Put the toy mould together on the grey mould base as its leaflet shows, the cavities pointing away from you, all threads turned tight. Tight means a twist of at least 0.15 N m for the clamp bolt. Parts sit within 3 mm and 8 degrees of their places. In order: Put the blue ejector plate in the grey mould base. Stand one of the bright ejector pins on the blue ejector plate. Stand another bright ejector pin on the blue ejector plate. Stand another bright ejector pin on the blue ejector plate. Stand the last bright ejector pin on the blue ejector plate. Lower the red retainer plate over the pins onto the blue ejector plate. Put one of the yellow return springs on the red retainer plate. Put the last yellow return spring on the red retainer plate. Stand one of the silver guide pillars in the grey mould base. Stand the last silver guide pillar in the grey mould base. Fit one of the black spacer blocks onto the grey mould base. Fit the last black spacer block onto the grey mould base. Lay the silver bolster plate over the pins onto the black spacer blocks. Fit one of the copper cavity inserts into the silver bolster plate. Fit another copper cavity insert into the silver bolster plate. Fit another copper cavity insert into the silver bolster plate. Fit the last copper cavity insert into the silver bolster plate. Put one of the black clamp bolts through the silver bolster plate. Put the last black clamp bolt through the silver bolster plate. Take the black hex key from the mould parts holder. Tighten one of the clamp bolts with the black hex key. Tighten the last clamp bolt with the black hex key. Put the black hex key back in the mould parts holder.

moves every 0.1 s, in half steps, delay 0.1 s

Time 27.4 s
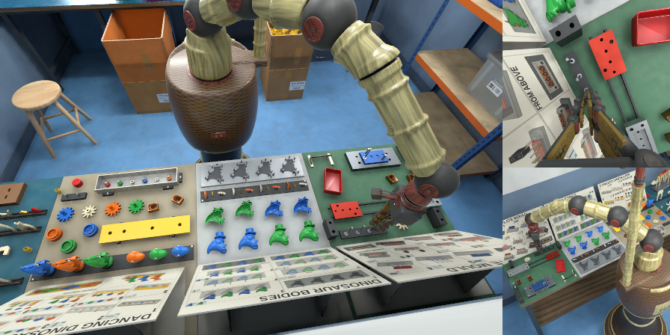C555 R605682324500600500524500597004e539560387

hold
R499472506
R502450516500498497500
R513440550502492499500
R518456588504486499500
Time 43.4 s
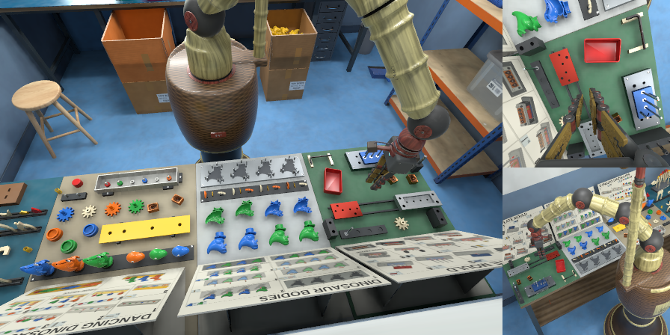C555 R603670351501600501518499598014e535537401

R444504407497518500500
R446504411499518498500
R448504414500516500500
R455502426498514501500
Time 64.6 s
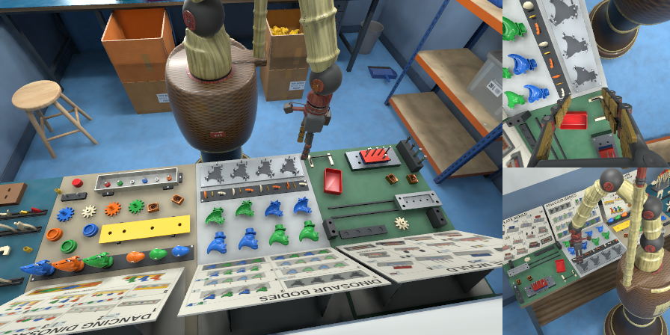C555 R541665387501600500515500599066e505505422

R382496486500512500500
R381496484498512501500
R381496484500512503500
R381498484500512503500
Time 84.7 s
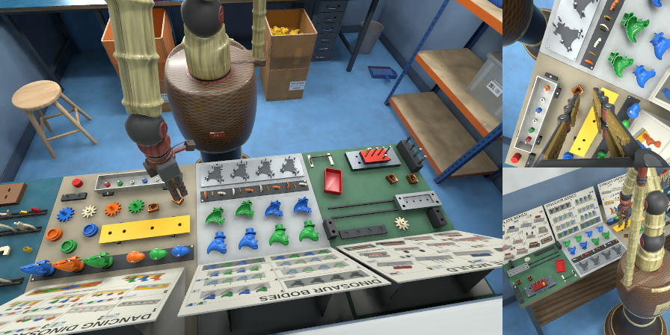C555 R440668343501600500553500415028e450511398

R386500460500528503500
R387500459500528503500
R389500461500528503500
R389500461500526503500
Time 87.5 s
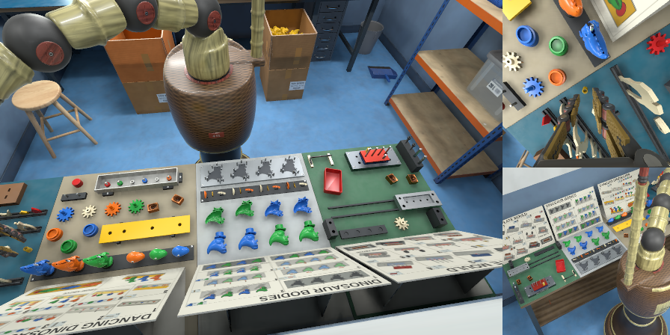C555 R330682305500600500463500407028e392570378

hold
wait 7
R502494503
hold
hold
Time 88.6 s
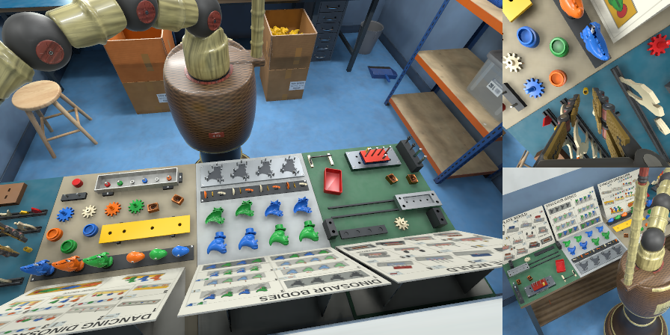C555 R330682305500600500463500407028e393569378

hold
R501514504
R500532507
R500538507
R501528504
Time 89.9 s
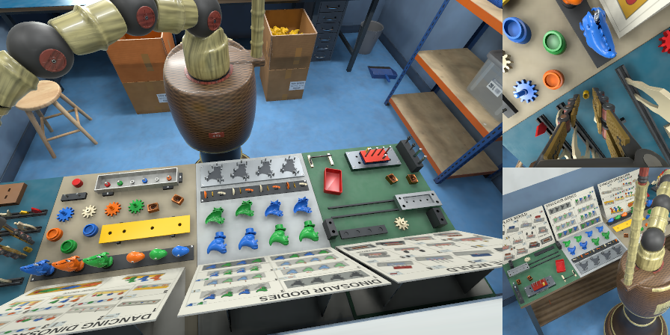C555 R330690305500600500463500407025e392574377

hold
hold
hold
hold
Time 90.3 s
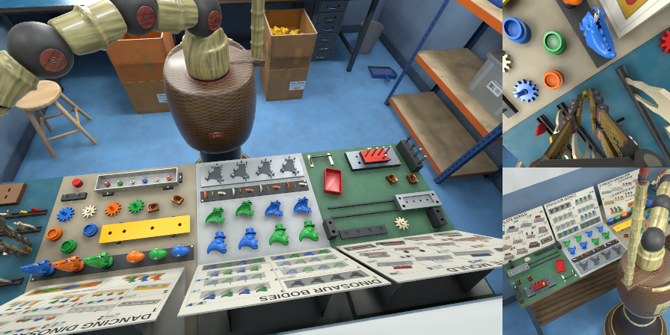C555 R330690305500600500463500407013e392574377

hold
hold
hold
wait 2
R502472503
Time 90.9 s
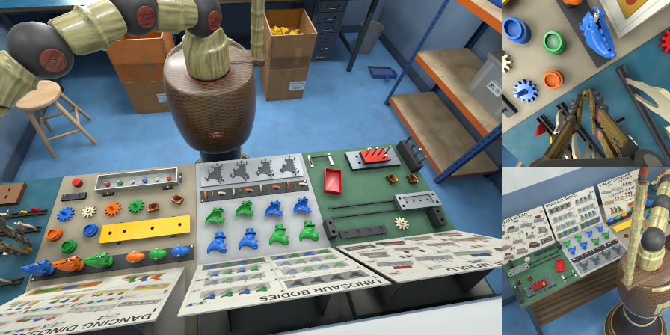C555 R330690305500600500463500407012e392574377

R505444504
R519418506500498500500
R541414515502494499500
R570428523502488499500
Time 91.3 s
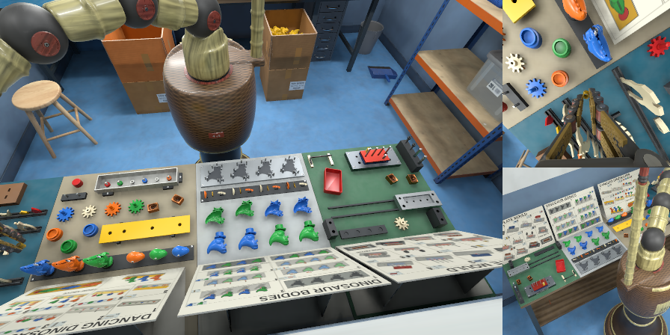C555 R333677306500600499464499407012e395560379

R594450530502484499500
R611470532502482499500
R612476534502482499500
R613480535502482499500
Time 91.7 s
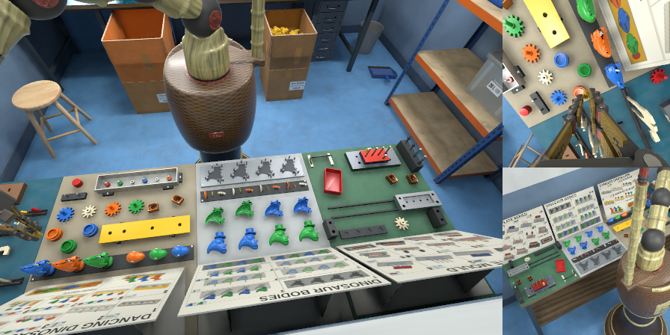C555 R354670312499600499476499403012e406541383

R612482536502482499500
R612486536502482499500
R613488535502482499500
R613490535500482497500
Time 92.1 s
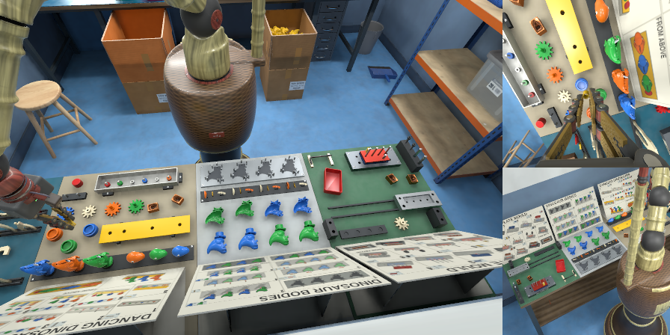C555 R377667319499600500488500401012e418528387

R612488534499482498500
R611490535502482499500
R612492534502482499500
R612494534500482497500
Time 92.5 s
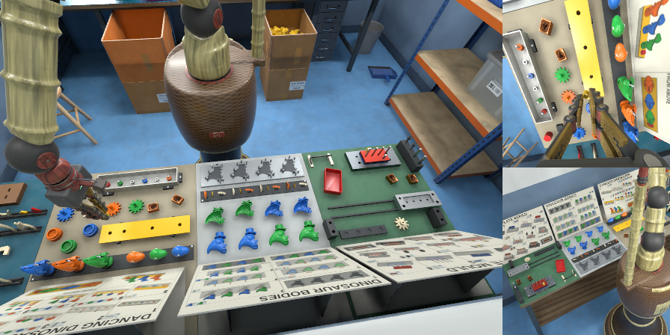C555 R403666327499600500503500400012e430519390

R613494535500482497500
R611492535500482500500
R612494536500482500500
R612494534500482497500
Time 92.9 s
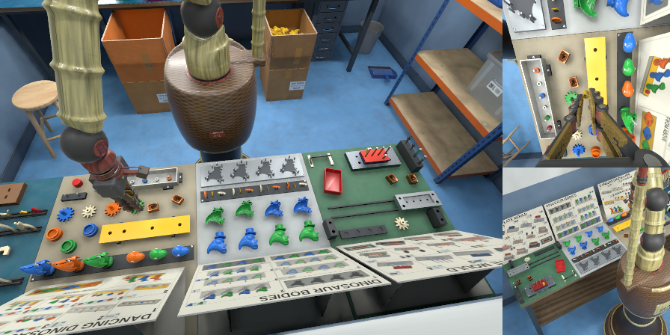C555 R423665333498600499514499401012e443513394

R612496534500482497500
R611496532500482497500
R612496534502482499500
R612496536502482499500
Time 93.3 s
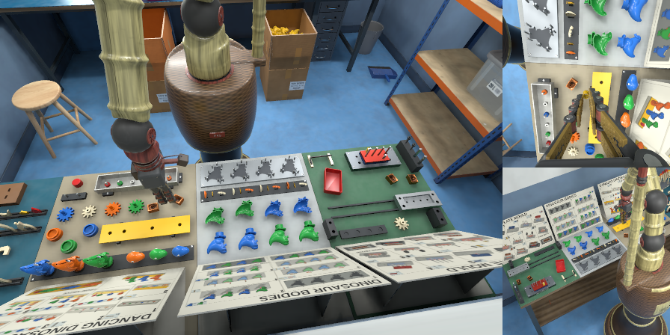C555 R446665339499600500527500404012e455509398

R611496535500482497500
R611496535500482497500
R611498532500482497500
R611498532500482497500
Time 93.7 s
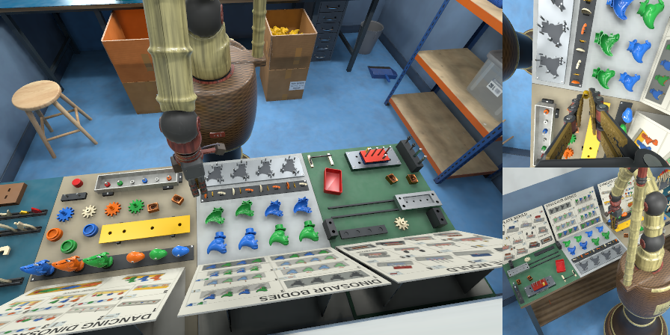C555 R469665346498600499539500408012e467507402

R611498532500482497500
R609498533500482497500
R609498533500482497500
R609498533500482497500
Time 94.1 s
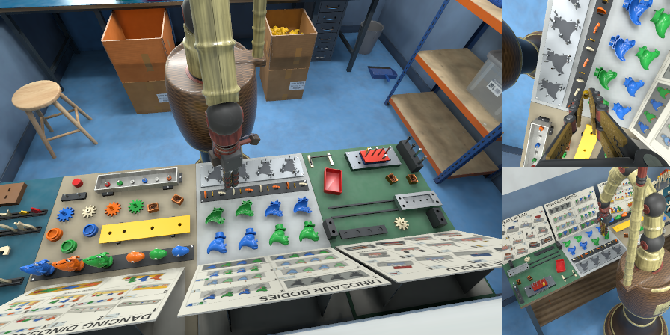C555 R492666353498600499551500414012e478506405

R611498532500482497500
R610498530500482497500
R610496530500482497500
R610496530500482497500
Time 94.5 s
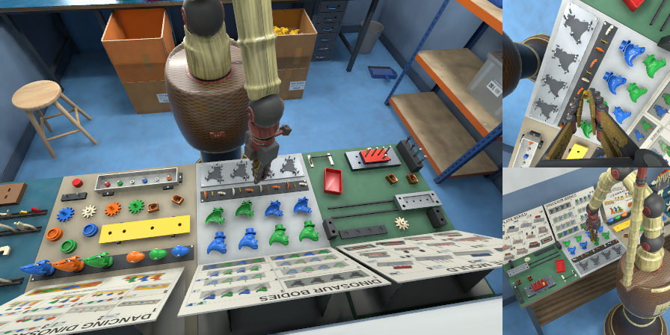C555 R515666360498600499562500421012e490507409

R611498532500482497500
R611500532500480497500
R611498532500482497500
R610498530500482497500
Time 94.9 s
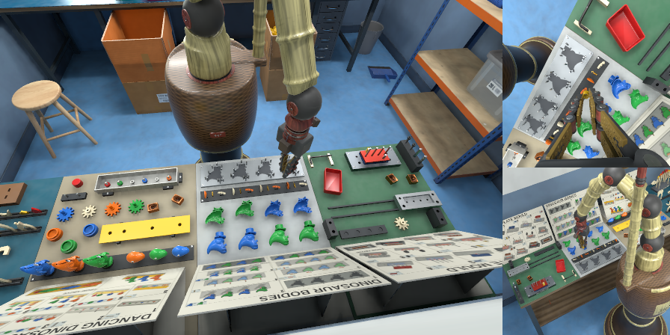C555 R538666367499600499572500430012e502509412

R609498533500482497500
R611498532502482496500
R611498532500482497500
R611500532500482497500
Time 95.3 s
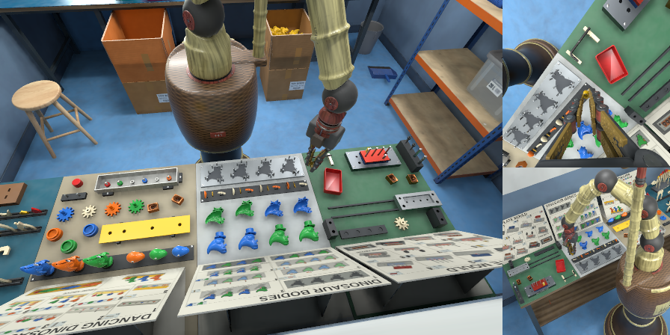C555 R561666373499600499580500440012e514513416

R611500532500482497500
R613498531500482497500
R611500532502482499500
R611500532500482497500
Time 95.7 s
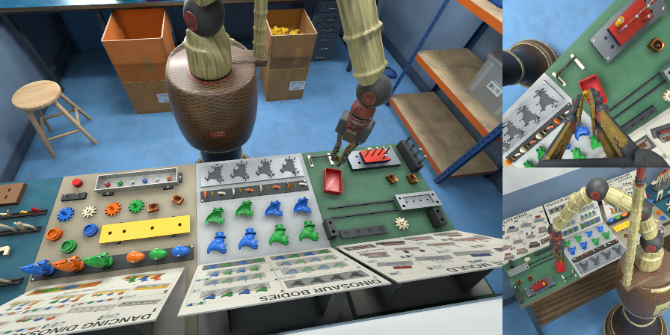C555 R584667380499600499587500451012e526519419

R611500532500482497500
R611500532500482497500
R611502532500482497500
R608504532500482497500
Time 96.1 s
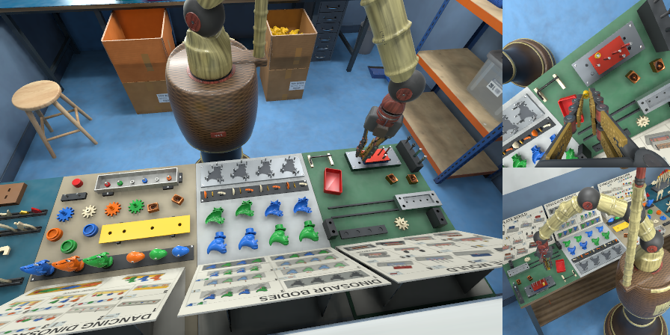C555 R608668387499600499593500463012e539527422

R607506533500482497500
R604508532500482497500
R593512528500484497500
R560520517499490498500
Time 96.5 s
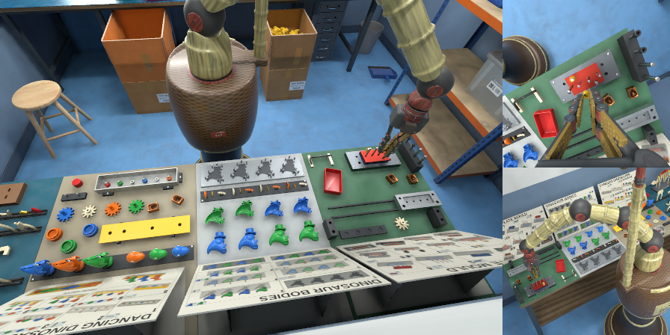C555 R629670393499600499597500475012e550538425

R527526510
R504518502500498497500
R497504500
hold
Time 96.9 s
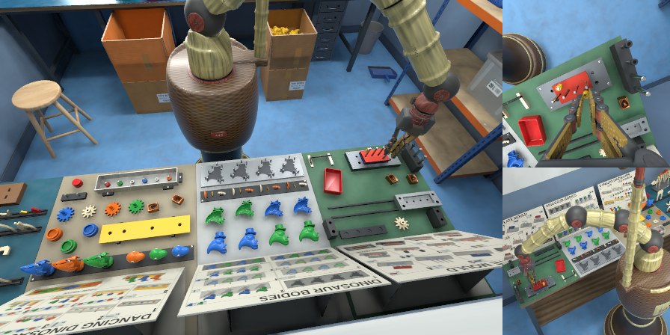C555 R633674394500600499597499477012e553543425

hold
hold
hold
R496496501
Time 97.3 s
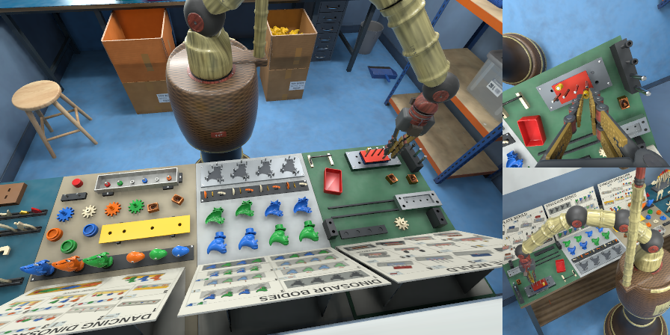C555 R633675394500600499597499477012e553543425

R493496500
hold
hold
hold
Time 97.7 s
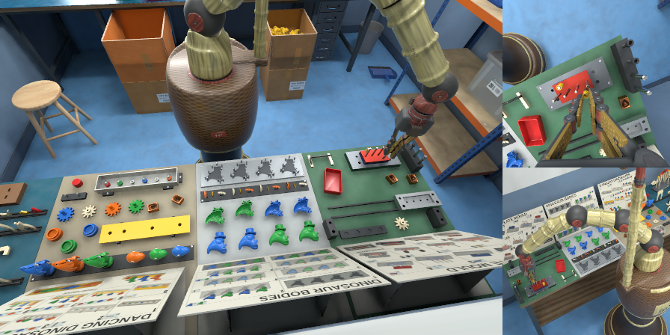C555 R633675394500600499597499477012e553543425

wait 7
R494502502
R493508500502502499500
R493520500
R496526501502500499500
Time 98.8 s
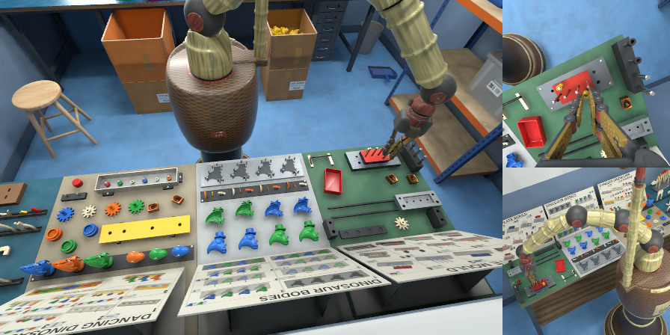C555 R632677394501600500597499476012e553544424

R496526501
R496518501
hold
R497498502
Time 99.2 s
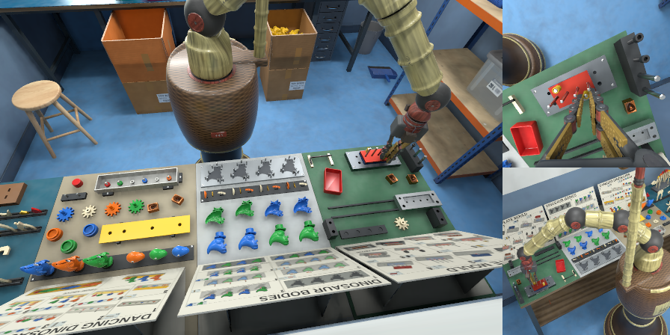C555 R632682394501600501597499476012e554546424

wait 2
R497498502500500500510
R497498502500500500508e510506497
Re510506497
hold
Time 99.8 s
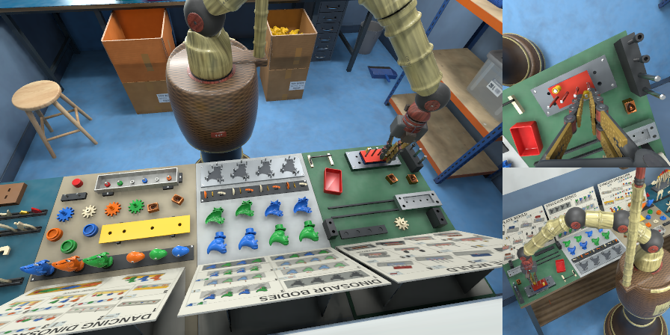C555 R632682394501600501597499476014e554546424

hold
hold
R498482501
R498464501
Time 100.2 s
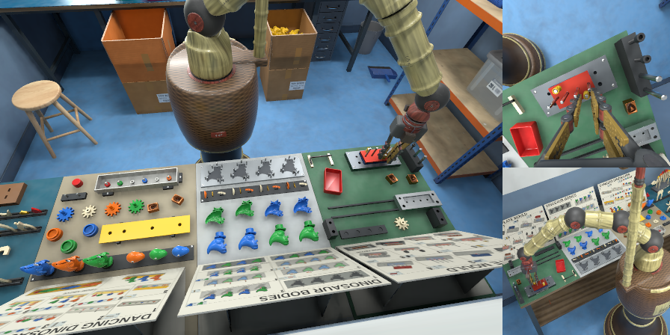C555 R632681394501600501597499476020e554546424

R498442501
R497428502
R497428502
R498442501
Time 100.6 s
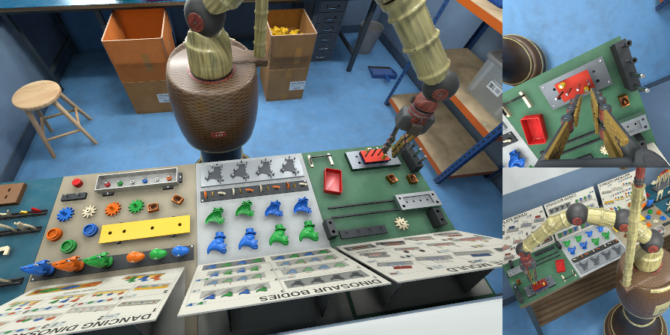C555 R632667394502600500597499476020e551538425

R498466501500500500500
R498484501
hold
hold
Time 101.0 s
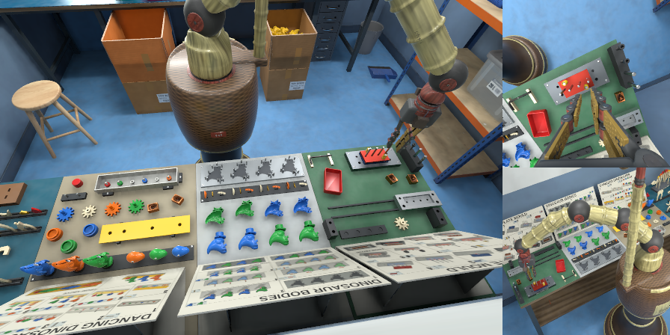C555 R632665394501600500597499476020e550535426

hold
B500502500
B500509500
B500519500
B500529500
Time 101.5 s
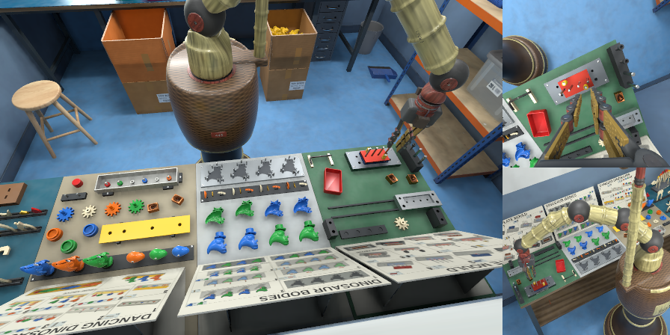C555 R633664394502600500597498476020e553536426

B500537501
B500542501
B501545501
B501546500
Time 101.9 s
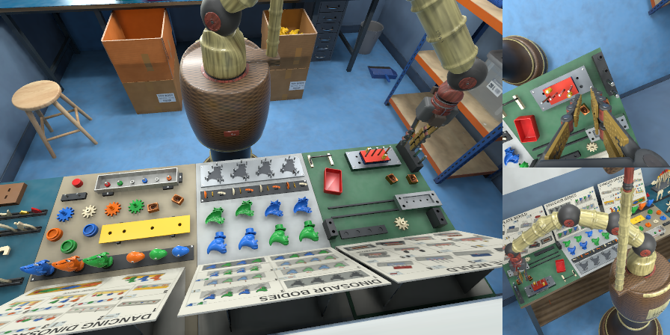C555 R650665397501600500597499477020e570536429

B500544500
B500539500
B500532501
B500524501
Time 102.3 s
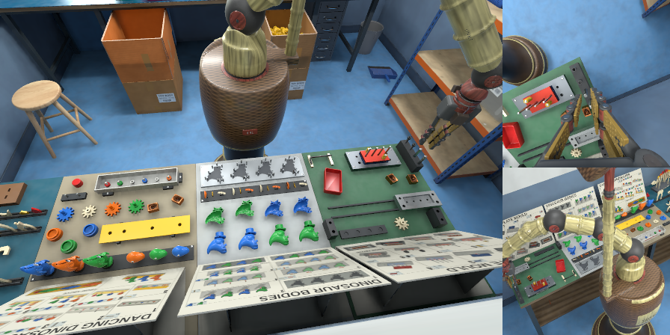C555 R667665399501600500597499477020e585535431

B500514500
hold
hold
hold
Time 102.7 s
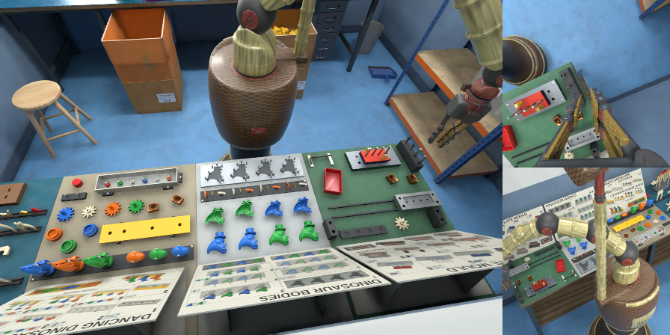C555 R671665400501600500597499477020e589535432

hold
hold
hold
hold
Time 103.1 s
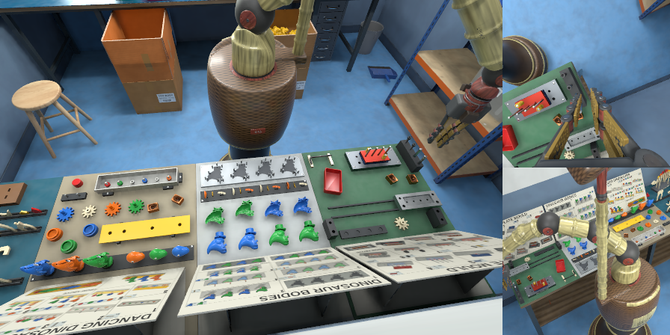C555 R671665400501600500597499477020e589536432

hold
R488496487500504500504
R477498470500510500500
R467500455498514501500
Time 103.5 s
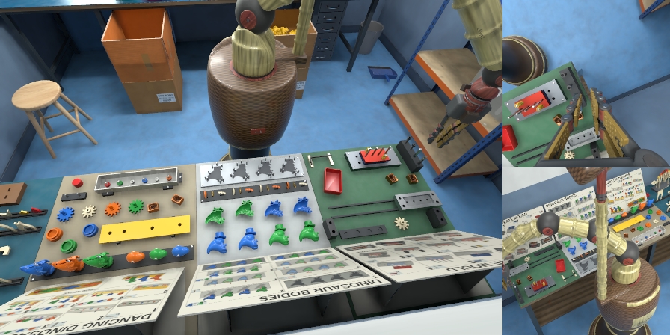C555 R669665397501600500596499474020e588535430

R463498450498516501500
R468498457498514501500
R477496470500510500500
R488498487
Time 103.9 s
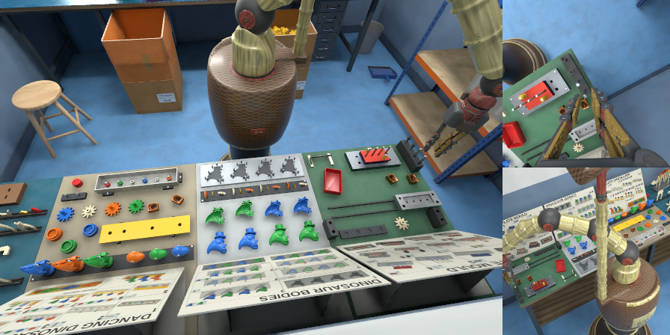C555 R664665388501600500594499465024e585535425

hold
hold
hold
hold
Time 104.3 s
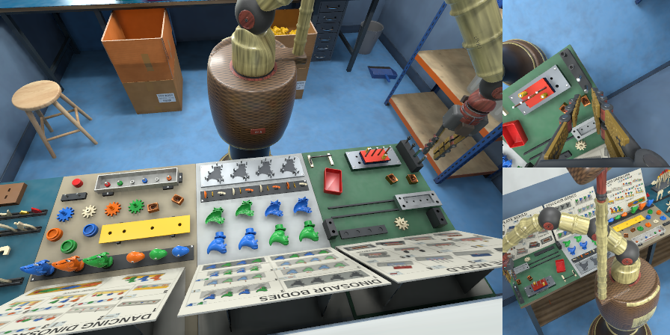C555 R663665387501600500593499464024e585535425

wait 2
R498514501
R498530501501500502500
R496538501
R499530498
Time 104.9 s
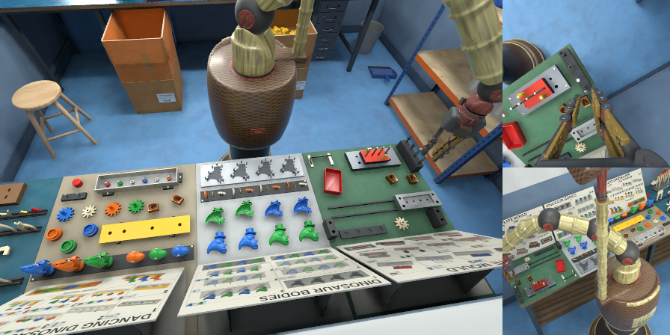C555 R663670387500600501593501464024e587538424

R497526502
R497522502
R497512502
hold
